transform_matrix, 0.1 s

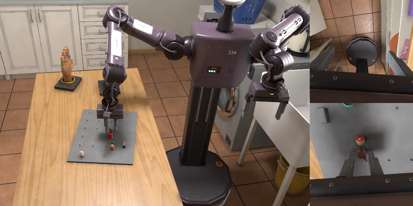R 347 -499 923, 0 0 -100, 6 -100 0, 28. L 538 61 1184, 0 0 -100, 0 -100 0, 110. Base. Camera 1379 -353 1829, -81 3 -59, 0 100 6
right matrix: 0.998 0.056 -0.004 0.347 0.056 -0.998 0.000 -0.499 -0.004 -0.001 -1.000 0.923; gripper: 0.028
left matrix: 1.000 -0.001 -0.002 0.538 -0.001 -1.000 0.002 0.061 -0.002 -0.002 -1.000 1.184; gripper: 0.110
base: 0.000 0.000 0.000

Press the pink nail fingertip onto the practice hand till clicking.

right matrix: 0.998 0.058 -0.003 0.347 0.058 -0.998 -0.003 -0.498 -0.004 0.003 -1.000 0.908
left matrix: 1.000 0.000 -0.002 0.538 0.000 -1.000 0.002 0.061 -0.002 -0.002 -1.000 1.184
